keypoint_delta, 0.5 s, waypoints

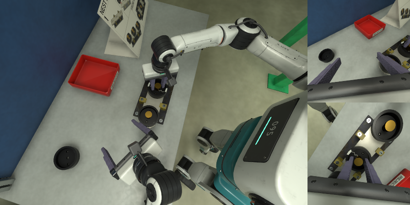R 48 643 306, 0 100 0, -97 0 -25, 38. L -91 556 65, -50 70 50, 70 0 71, 128. Base. Camera 725, 4 94 33, 100 -5 0

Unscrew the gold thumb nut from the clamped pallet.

R499501500477500464525500535 L500500500 B500500500
